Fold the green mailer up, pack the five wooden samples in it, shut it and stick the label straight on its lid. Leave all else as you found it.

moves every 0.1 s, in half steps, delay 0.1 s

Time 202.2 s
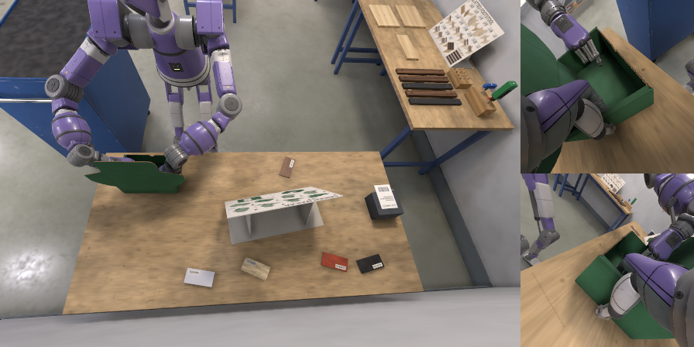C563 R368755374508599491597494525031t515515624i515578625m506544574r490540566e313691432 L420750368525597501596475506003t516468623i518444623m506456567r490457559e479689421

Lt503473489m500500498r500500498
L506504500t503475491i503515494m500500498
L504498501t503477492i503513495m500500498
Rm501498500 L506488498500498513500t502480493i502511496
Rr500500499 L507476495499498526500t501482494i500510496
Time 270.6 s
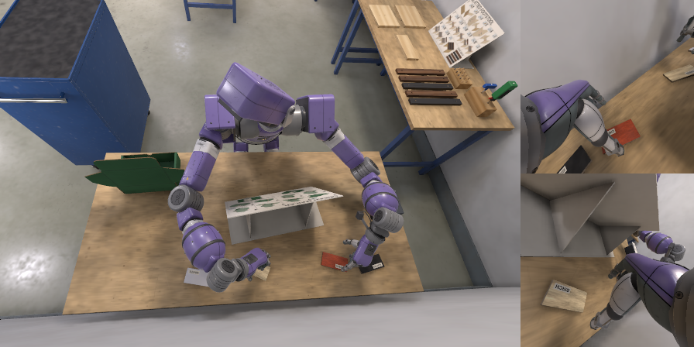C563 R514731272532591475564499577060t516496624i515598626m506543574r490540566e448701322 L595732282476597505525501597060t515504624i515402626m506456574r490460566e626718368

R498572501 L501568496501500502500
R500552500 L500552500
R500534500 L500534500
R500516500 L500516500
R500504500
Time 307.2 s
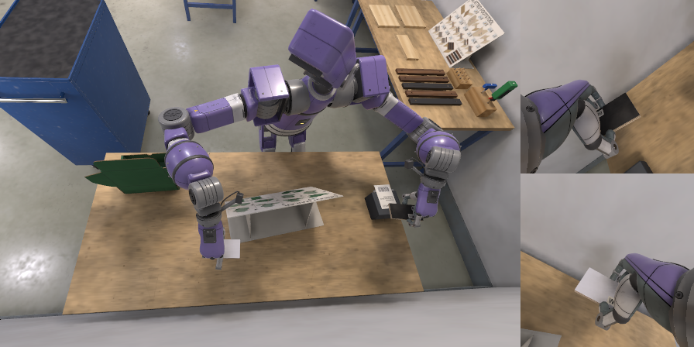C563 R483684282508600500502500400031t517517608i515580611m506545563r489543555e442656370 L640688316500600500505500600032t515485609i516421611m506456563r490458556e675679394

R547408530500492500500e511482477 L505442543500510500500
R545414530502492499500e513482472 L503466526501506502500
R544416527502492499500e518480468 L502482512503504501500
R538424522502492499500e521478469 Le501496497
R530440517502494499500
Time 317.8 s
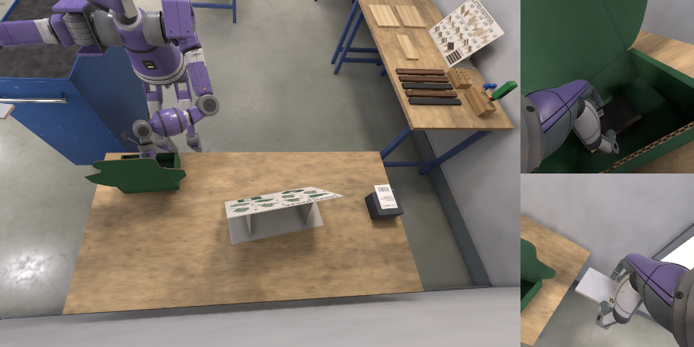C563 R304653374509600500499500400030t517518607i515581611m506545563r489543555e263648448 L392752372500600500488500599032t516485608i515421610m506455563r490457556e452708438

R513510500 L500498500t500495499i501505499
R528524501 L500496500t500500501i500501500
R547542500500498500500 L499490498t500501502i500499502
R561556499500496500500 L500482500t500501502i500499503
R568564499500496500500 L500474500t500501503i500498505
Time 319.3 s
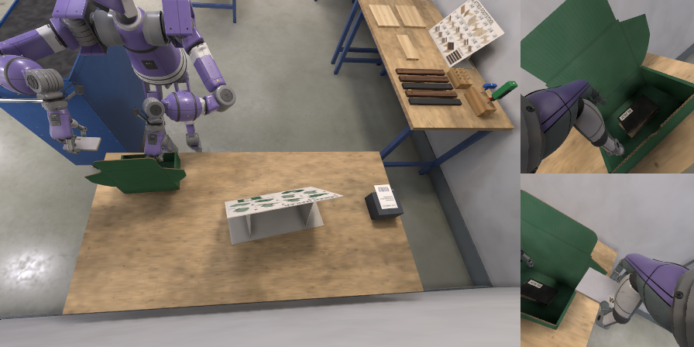C563 R351695373508600501505500400030t517518607i515581611m506545563r489543555e276658428 L406725380501600499513501599060t515504624i515402626m506456574r490460566e473697442

R572566499 L575470543503536501500
R576568498500496500500 L577468542500538500500
R574566499 L574470541501538502500
R575568501498496501500e562534467 L575470543503538501500
R572566499e562532471 L574470541502536499500
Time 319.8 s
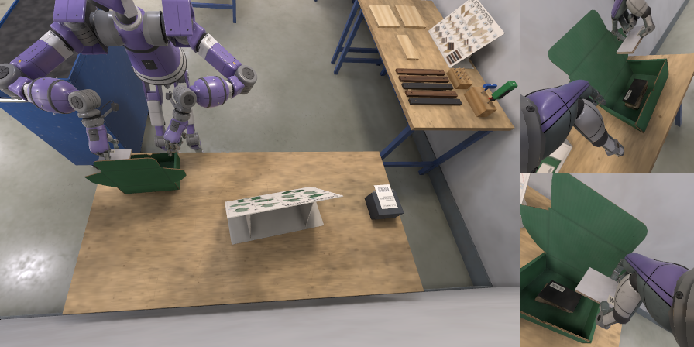C563 R371714373509600501509501400030t517518607i515582611m506545563r489543555e291669417 L427716392500600499547501588060t515504624i515402626m506456574r490460566e495685461

R572568499499496498500e566538476 L574470541502536499500
R568562499e562538482 L569472539503534501500
R551546501500498500500 L553478528501526502500
R534528500 L534486517501516502500
R515514501 L516494509500508500500
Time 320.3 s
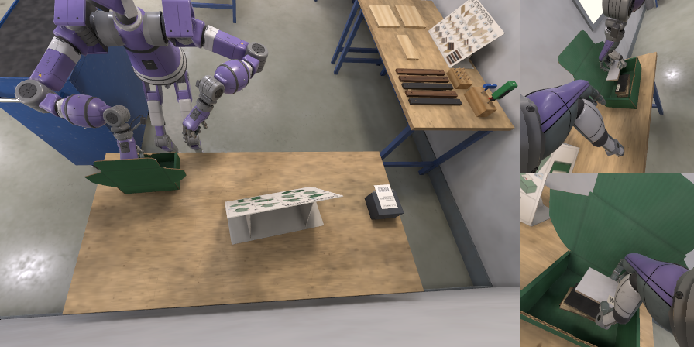C563 R389730372509600501511500401030t517518607i515582611m506545563r489543555e307678410 L445709402500600499572500570060t515504624i515402626m506456574r490460566e505671478

R504504499 L505498502
hold
hold
R500514500
R500530500
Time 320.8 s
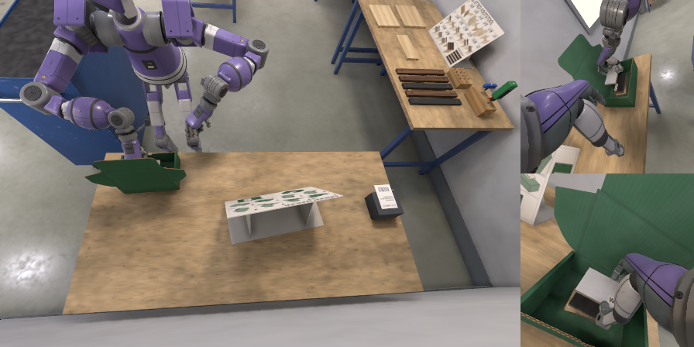C563 R391732372509600501511500401030t517518607i515582611m506545563r489543555e310679410 L447708404500600499574500567060t515504624i515402626m506456574r490460566e505670480

R498546501500498500500
R499556498
R500554500e505522507
R500544500e504516505
R500530500e502512506
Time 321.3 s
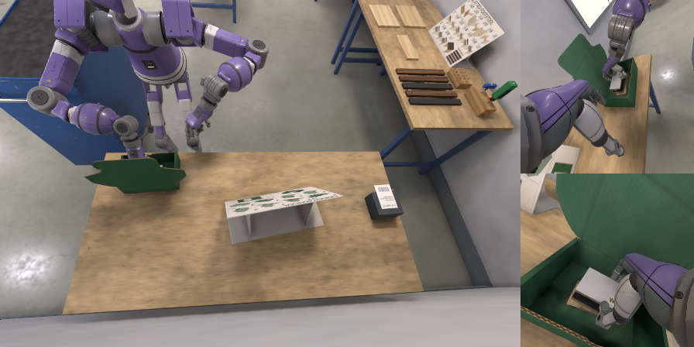C563 R391745372508600502512500401030t517518607i515582611m506545563r489543555e310685412 L447708403500600499574500567060t515504624i515402626m506456574r490460566e505670480

R501520502
R500508500
hold
hold
hold
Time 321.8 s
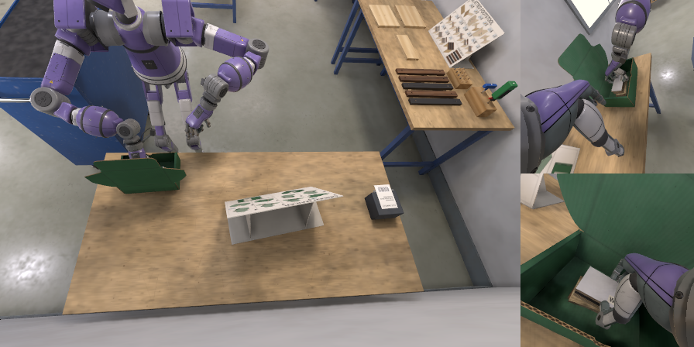C563 R391749372509600501512500401030t516518607i515582611m506545563r489543555e311687413 L447708404500600499574500567060t515504624i515402626m506456574r490460566e505670480

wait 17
Rt499505498i501492499
R498498501t500501500i500499500
R498492501t500499500i500501501
R500484500t500498501i500501503
R500474500t500498502i500502505
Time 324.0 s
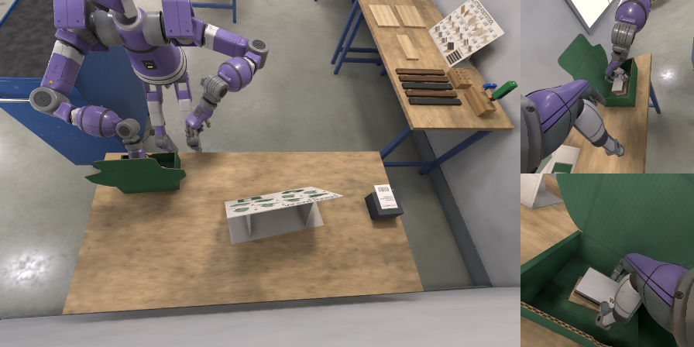C563 R391748372509600501512500401032t516517607i515584612m506545563r489543555e311686413 L447708403500600499574500567060t515504624i515402626m506456574r490460566e505670480

R500464500t499496505i500503506m500500502r500499502
R500448500t499492511i500506511m500499506r500499505
R500436500t499487515i500512509m500500506r501498508e494466489
R500446500t498485511i501509505m500500506e496468489
R500460500t501489505m500500505r500499505
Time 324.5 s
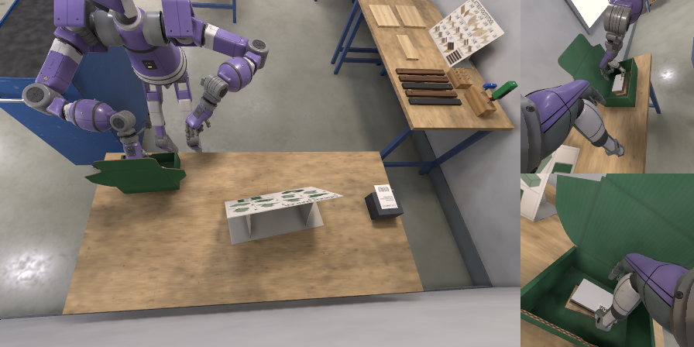C563 R391735372509600501512500401051t515505622i515596625m506544569r490541562e309681411 L447708403500600499574500567060t515504624i515402626m506456574r490460566e505670480

R500480500t502495501i500501500m500499504
Rt501498500r500500502
Rt499499500m500500501
Rt499499500m500500501
hold
Li500499500
Lt500503500i500496499
Lt500506499i500494498
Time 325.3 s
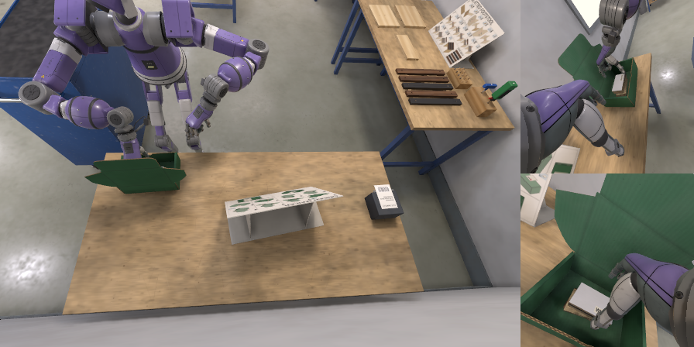C563 R391731372509600501512500401060t515496625i515598625m506543574r490540566e309678410 L447708403500600499574500567061t515505624i515401626m506456574r490460566e505670480

Lt500507499i500494498
hold
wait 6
Rt500499500
Rt500497500i500503500
Rt500494499i500506499
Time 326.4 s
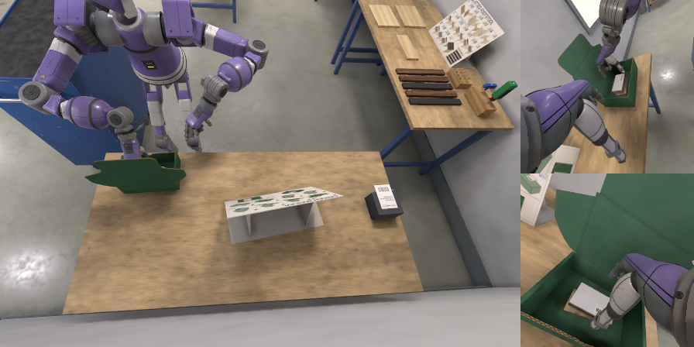C563 R391731372509600501512500401061t515495625i515598625m506543574r490540566e309678410 L447708403500600499574500567072t515512623i515395624m506456574r490460566e505670480

Rt500494499i500506499
Rt500495499
hold
hold
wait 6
R495488510499500498500t500506502i500496501 L502500493502498506500t500491502i500511502
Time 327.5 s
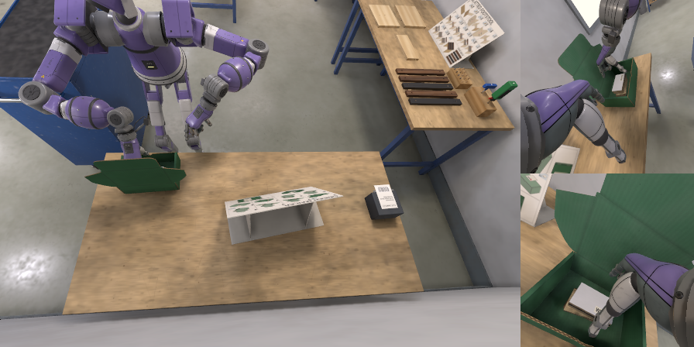C563 R391731372509600501512500401071t515488623i515603624m506543574r490540566e309678410 L447708403500600499574500567072t515512623i515395624m506456574r490460566e505670480

R487474524500500494500t500512502i500490501 L503502486504494511500t500485502i500516502
R476456540500500489500t500513501i500489500 L504504475507488519500t500485501i500516501
R467442555502500487500t500510499i500492499 L503504467509482524500t500490500i500512500
R460442553505500483500t500508499i500492499e433474526 L503504463510480526500t499491499i500511500
R456448542505500479500t500511500i500488500 L505506462510480528500t499489500i500511500
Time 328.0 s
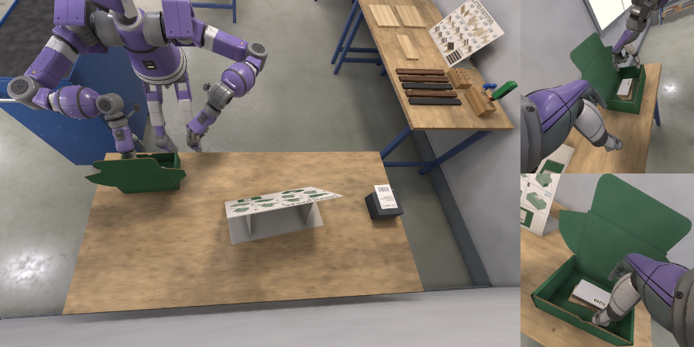C563 R386721382518598501512499401049t515503624i515590625m506543574r490540566e300676413 L447709398484599505566507575044t515495625i515415625m506456574r490460566e505672478

R449464518506500475500t500513500i500487500 L505508460511478530500t500489500i500505500
R443482495506498470500t500507500i501495500 L507508459511478530500t501500500
R441496479507498466500t501520497i502482497m500500497r500500498 L505506462510480528500t501490499i501512498m500500499r500499499
R437500472505500462500t500501500i500498500m500501500r500500501 L505506462510480528500t500500499i500502500m500501500r500500501
R437502467505500462500t500499500i500499500m500500501r500500501 L505508462510478528500i500501500r500500501
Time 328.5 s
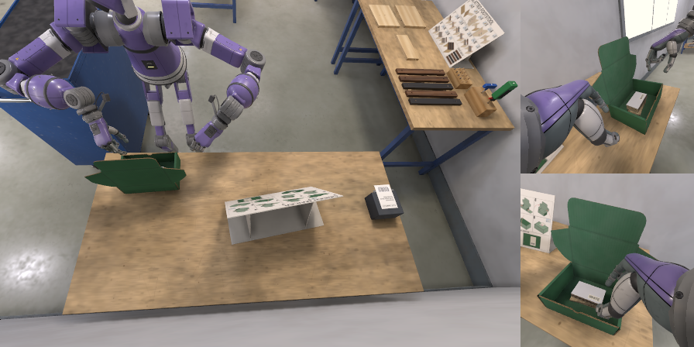C563 R372714383543590506513500401019t516523623i516569624m506543573r490540565e278673428 L448710387457590509547514587025t515482624i515428625m506456574r490460565e502678474

R437504467506500464500t499494501i499507501 L505508462511478530500t500501501i500495501m500500501
R437504467506500464500 L505508462511478530500i500498500
R440504469504500464500 L505508462508478529500t500498500e491514486
R445504471505500466500 L505508466508482527500e490514489
R453504475504502469500 L504506471508484523500e490518489
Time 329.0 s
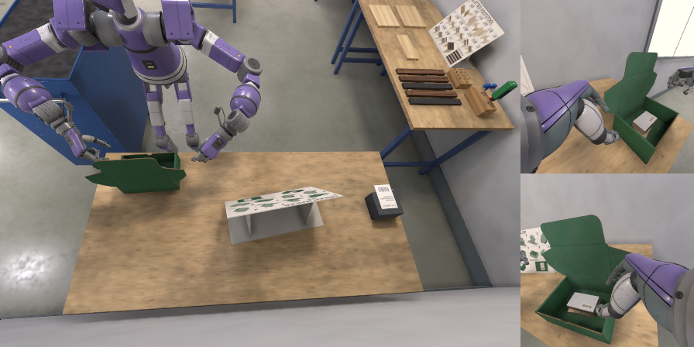C563 R357714375570570510513500401027t515517624i515575625m506543574r490540566e266670444 L448711377432573506525515596027t515482624i515424625m506457574r490460566e499684470

R454504472502502471500 L502508471508484523500
R454504468502500471500e501538515 L502508470509482524500
R455502459504500471500e509552507 L503506467510480526500
R462504443505500473500 L503508463510480528500
R472500427502500476500 L503510463510480528500
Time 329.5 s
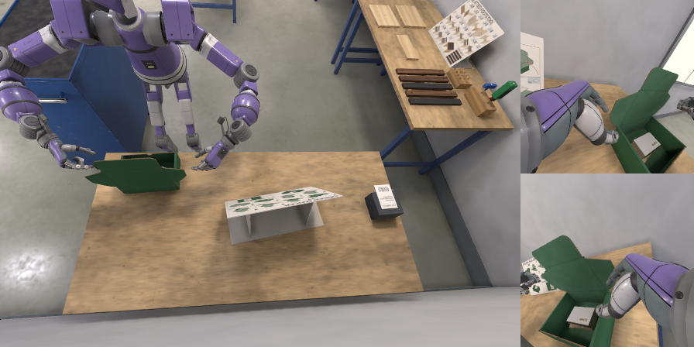C563 R344714365587549511512501401027t515517624i515576625m506543574r490540566e265676449 L448713368417555499506510599027t515482624i515424625m506457575r490460566e495689466

R481502418501500480500 L502510465510480526500
R487502417501500485500 L502508470510480526500
R492500437500500489500 L502506476507484519500
R494500460502500493500 L501504485505490513500
R496502482 L500502494
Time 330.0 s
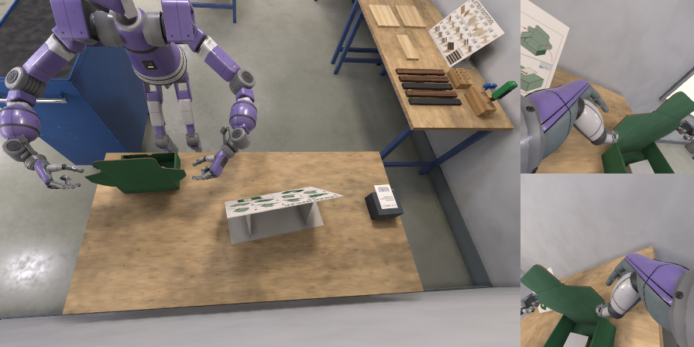C563 R340714346593535512513500401027t515517624i515576625m506543574r490540566e277688437 L448714359407536489488500599027t515482624i515424625m506457575r490460566e491695463

R498500494
hold
hold
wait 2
Le490514502
R503500501t500503500i500498500 L498498501t500498500i500502500
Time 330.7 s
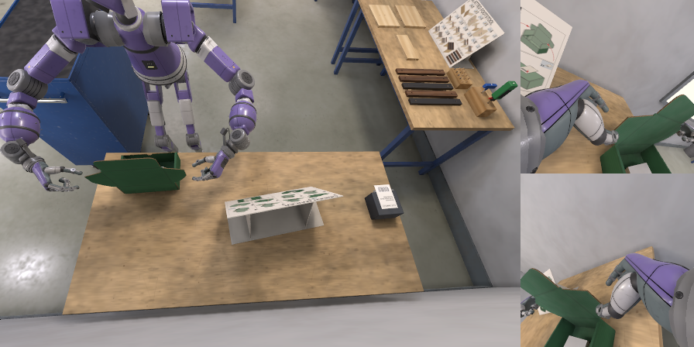C563 R340714345593534512513500401027t515517624i515576625m506543574r490540566e279689435 L448714359407535488487500599027t515482624i515424625m506457575r490460566e490695463

R509500501t500506500i500496500 L491500499t500495500i500504500
R518500504 L482500498i500504500
R529500504t500504500i500496500 L471500498t500496500i500504500
R534502505t500504500i500496500 L463500497t500497500i500504500
R536500506i500496500e501498497 L462500495t500497500i500504500
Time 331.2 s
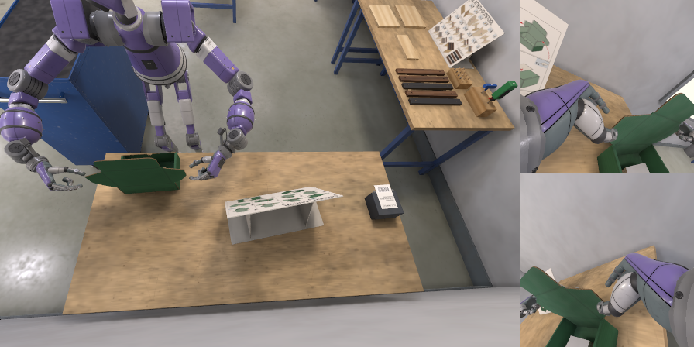C563 R343714345593534512513500401020t515523624i515572625m506543574r490540566e279689435 L444714358407535488487500599020t515478624i515428625m506457574r490460566e489698463

R534500505t500504500i500496500e501496496 L466500495t500497500i500504500
R529498502t500504500i500496500e503498497 L471500496t500497500i500504500
R520500503t500504500i500496500e503500497 L480500497t500496500i500504500
R509500501t500504500i500496500 Li500504500
Rt500504500i500496500 Lt500496500i500504500
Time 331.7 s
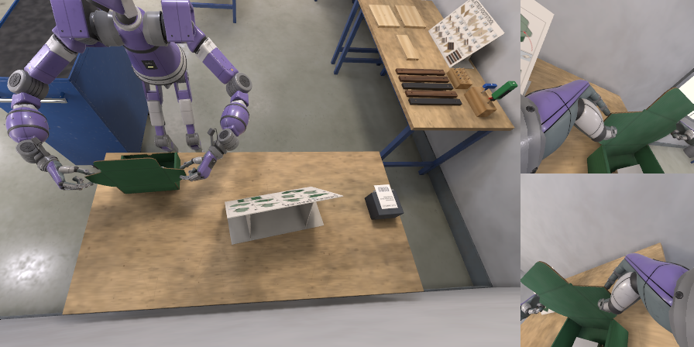C563 R352714346593534512513500401011t515529624i516566625m506543574r490540566e280689434 L436714357407535488487500599013t515473624i516434625m506457574r490460566e487698461

R500498500t500504500i500496500 Lt500496500i500505500
Rt500504500i500496500 L500500500i500505500
R500500500t500504500i500496500 Lt499496500i500505500
Rt500504500i501496500 Lt499496500i500505500
Rt500504500i501495500 Lt500496500i501505500
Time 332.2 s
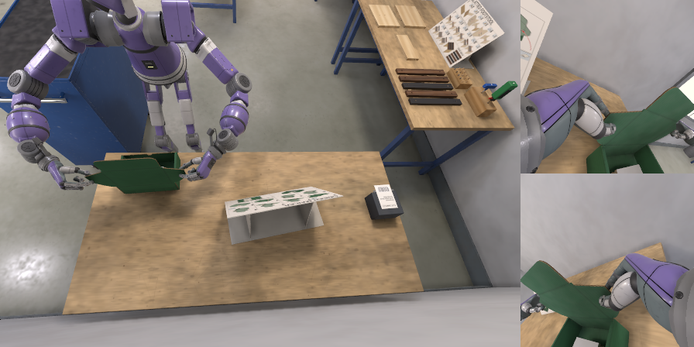C563 R352714346593534512513500401002t515535624i516559625m506543574r490540566e280689434 L436714357407535488487500599004t515468624i516441626m506457574r490460566e487698461

R501500502500502500500t500504500i501495500 L499500503500498500500t500496500i501505500
R500500506500510500500t500505500i500495500 L498500507500490500500t500496500i501505500
R498500513500520500500t500499500i500495500 L498502513500480500500t500496500
R499502522500526500500t500506498i501494498m500500499r500500499 L497502520500472500500t500496500i500501499e531478538
R503502526500528500500t501512495i502489495m500500497r500500497 L492502526500470500500t500496499i500506498m500500499r500500499e538462535
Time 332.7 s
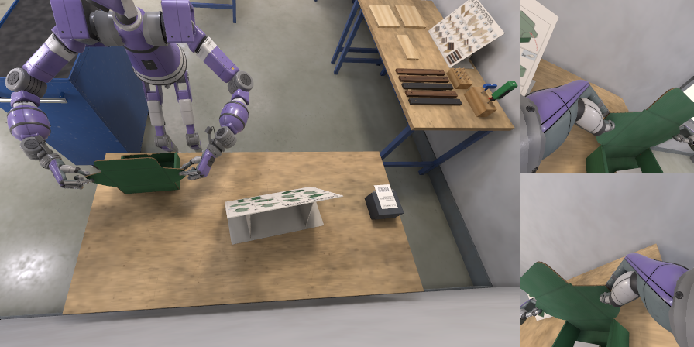C563 R352714347594534505505500400000t515538625i516554626m506543574r490540566e277688437 L436714358408535481480500598000t515462625i517447626m506457575r490460566e490697464

R504500524500524500500t502518493i503486493 L489502523500478500500t501490496i502512495m500500497r500500497e525474527
R504500518500518500500m500500497r500500497 L489500517501484502500t502485494i504519493e506502521
R507498514500516500500i502484493m500500497r500500497 L484498514501486502500t502485494i503519492m500500497r500500497e491528522
R510498516500514500500t502514495i501483493m500500497 L483500512500486500500m500500497r500500497e477550525
R514498521499516498500m500500497r500500497 L481498513498480501500m500500497e460572531
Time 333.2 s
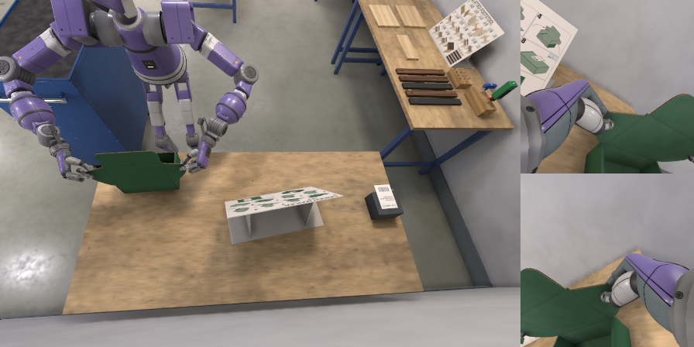C563 R352714352593535484483500401000t514542623i517554625m506543570r490540562e270679442 L434714363414535463460500592000t514460624i516448626m506457571r490460563e495694472

R520500527499524498500 L475500520499472503500t503487495m500500497r500500497e435598538
R527502533500532500500t504511496m500500497r500501497 L470502524501466502500m500500497
R534502535500536500500 L468502522500462500500t505489496m500500497r500499497
R537502531502536499500t505510497m500500497r500501498 L466502519500460500500
R542502527502534499500 L461502514501460502500t504488496m500500497r500499498
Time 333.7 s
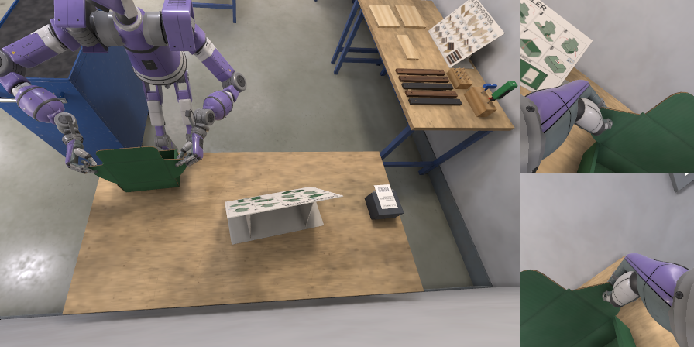C563 R354714358585533460457499409000t512545622i516556626m507544566r490541558e269671440 L430714368427535442438501578000t513457622i520447626m506456566r490460559e478717482

R545502524500532500500t506508497m500501498r500501499 L459502511499462503500
R547500519500534500500 L456504507501462502500e369550503
R546500515500534500500t504512495r500501499 L458504502502462499500m500499499r500499499e388532491
R549500512500532500500e572552453 L459502498500464500500e403518484
R546500509500532500500t501513495e575570466 L461504497501464502500e416510479
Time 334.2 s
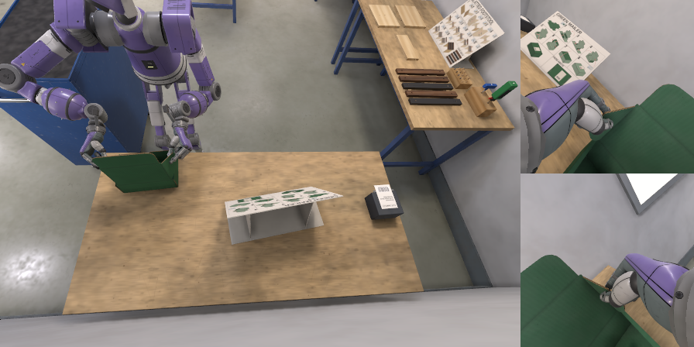C563 R361714363566534433429500430000t516541624i516556626m507545563r490543556e279679429 L422714371452534419414501551000t514460624i520445627m506456563r490458557e446733485

R543502506502528499500e573572478 L462504495501470502500e437504472
R533502503502516499500t499511496i504478491e549554493 L472502493501482502500e477498472
R508502499501492497500e493518517 L495504498503506501500t500487494r500499500e538494488
R488502496499472498500 L517506500502526499500e577490508
R476502494499462498500 L530504500502536499500e590486519
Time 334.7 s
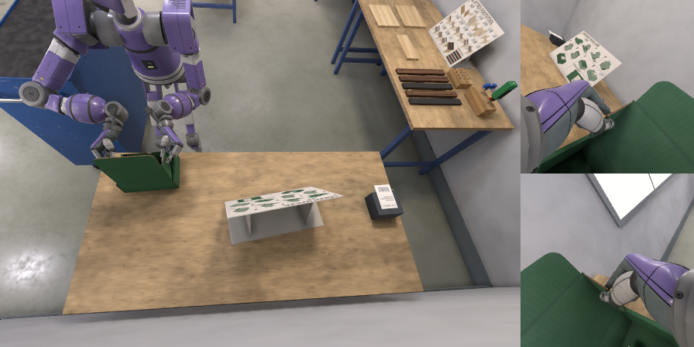C563 R365714363551534421416500446000t517542623i516558627m507545563r490543556e290692426 L418714370471534410405501531000t516459623i520443627m506455563r490457556e437733480

R472502487500458500500 L535502498503542501500e604476516
R472500482500458500500 L534504494503540501500t500485494i500520491e612464509
R475500484500466500500t498512495i503479491 L531502493502532499500e597460503
R484500491500480500500 L519500495502518499500
hold
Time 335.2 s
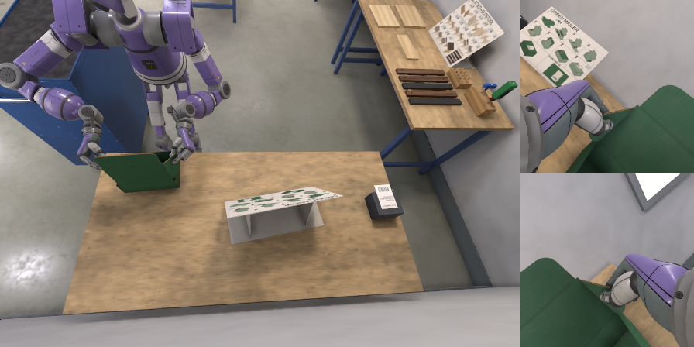C563 R359714361574534442438500422000t516541624i517554626m507545563r490543556e274681437 L426714370444534425420500560000t513460623i517447626m506455563r490457556e463726483

L500502500500502500500
hold
hold
Rt500508497i501488495 L500500500t501491497i502512496
R500498500t500501499i500498499 Lt500498500i500502500
Rt500499500i500501500 Lt500501500i500499500
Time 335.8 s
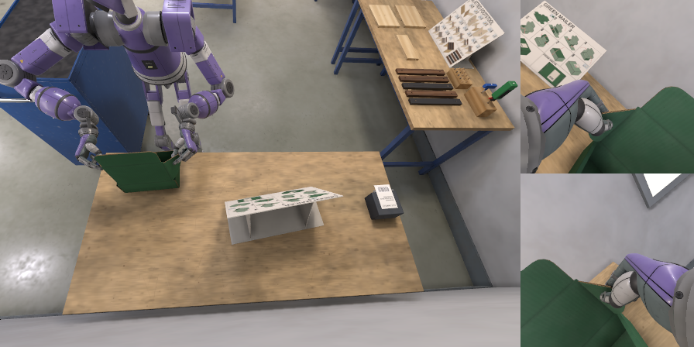C563 R358714361575534444440500420000t516541624i517554626m507545563r490543556e273680438 L426714370441534427422500562000t512460623i516447626m506455563r490457556e466725483

Rt500499500i501501500 Lt500502500i500499499
Rt500498500i500501500 Lt500502499i500498499
Rt500497500i500502500 Lt500502500i499496500
Rt500492500i499508499m500500502r500499503 Lt501508500i498485500m500501503r500501503
Rt500487500i499513499m500497504r500498506 Lt502516501i498478498m500501507r500501505
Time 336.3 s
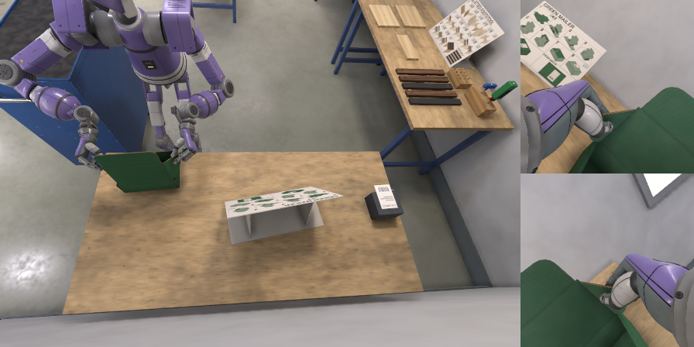C563 R358714361575534444440500420000t516538624i517557626m507545563r490543556e273680438 L426714369441534427422500562000t512463623i516447626m506455563r490457556e466725483

Rt499483501i498516500m500499507r500497507 Lt503519501i499476498r500501505
Rt500481501i499517501m500500506r500499506 Lt502519501m500500503r500501505
Rt499481500i499517500m500501506r500500504 Lt501517500i500487500m500500505r500501504
Rt500485500i500514500 Lt500514500i500490500r500501504
Lt500507500r500501502
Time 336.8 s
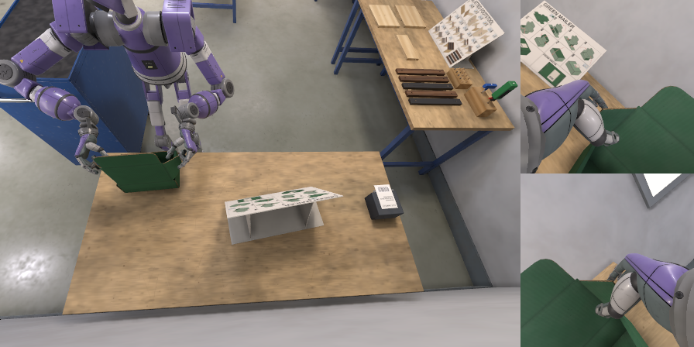C563 R358714361575534444440500420033t515514625i515580626m507543571r490540565e273680438 L426714370441534427422500562036t515488624i515418625m506457570r490459564e466725483

Ri500504500m500500502r500500501 Lm500500502
hold
hold
hold
R500498500 L500498500
R494498502 L503498503
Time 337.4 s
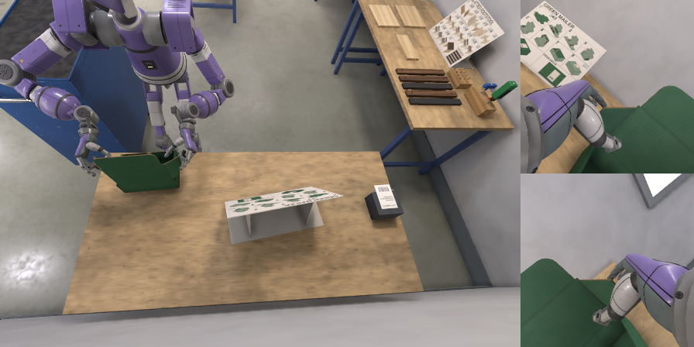C563 R358714361575534444440500420047t515505624i515589626m507543575r490541566e273680438 L426714370441534427422500562047t515495624i515411625m506457574r490460566e466725483

R482502509500494500500 L514500514500504500500
R467504514500488500500 L527504527500508500500
R451502511500480500500 L541504532500516500500
R445500501500474500500 L550502520500524500500
R446500481500468500500 L553500500500532500500
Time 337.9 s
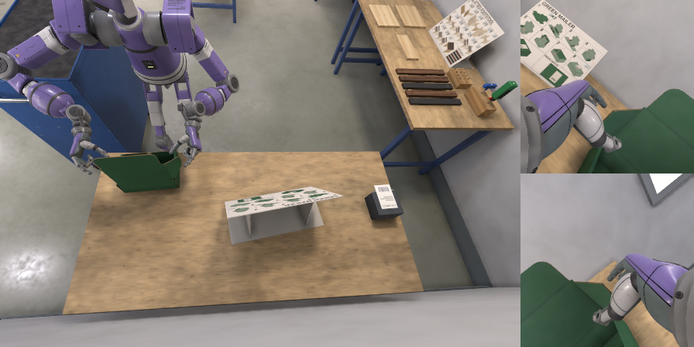C563 R352714363580534450447500415047t515505625i515589626m507543575r490541566e267676445 L431714374437534431426500567047t515495624i515411625m506457575r490460566e474720489

R459500470500466500500 L546502486500532500500
R475502473502474499500 L534498481500524500500
R488500479500482500500 L519498482500518500500
R496500482500484500500 L512500485500516500500
R498500482500484500500 L512500485500516500500
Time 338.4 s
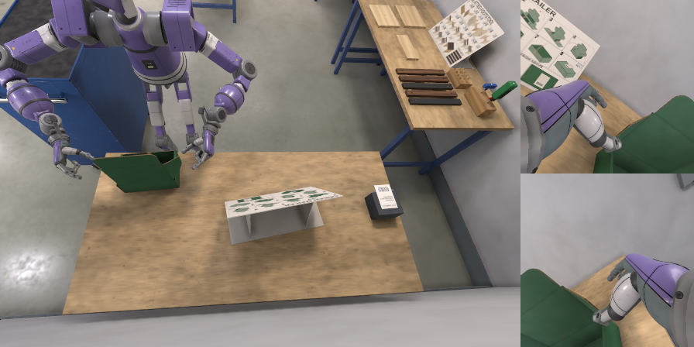C563 R343714358590534472471500404047t515505625i515589626m507543575r490541566e264674450 L441714372422534448445500583047t515495624i515411625m506457575r490460566e494700487

R495502481501486502500 L511500483500516500500
R498502482501488502500 L505500483502514499500
R500498483500488500500e519548500 L500500483502512499500
R503500484499488498500 L498500484500512500500
R503502486500490500500 L500500483500512500500
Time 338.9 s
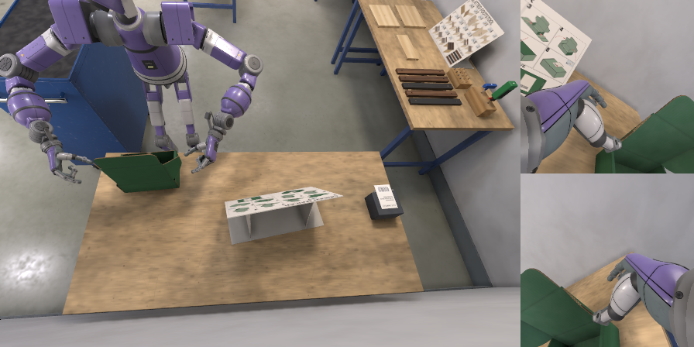C563 R342714354593535485484500401047t515505625i515589626m507543575r490541566e268686450 L442714368415534459456500590047t515495624i515411625m506457575r490460566e500686478

R505498483500490500500 L500500483500512500500
R508498482500486500500 L501500480500512500500
R519500476500480500500 L492502473500518500500
R530500470498476501500 L481502464501526497500
R535500468500476500500 L477500459501528497500
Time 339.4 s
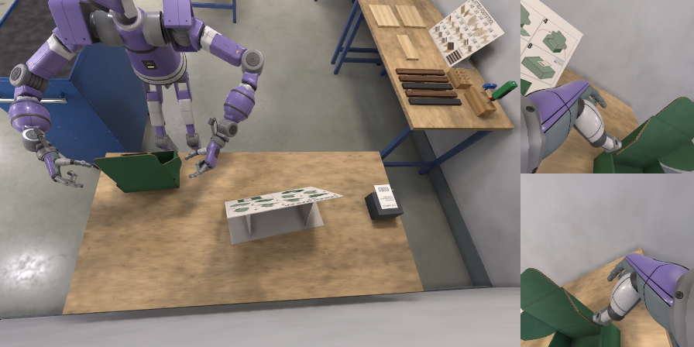C563 R345714350594534497497500400047t515505625i515589626m507543575r490541566e275693445 L441714363411533470468500595047t515495624i515411625m506457575r490460566e501670464

R532500471500478500500 L479502465501524497500
R523498481500484500500 L484502478501516497500
R512498491 L490500491
hold
L500500500500500500500
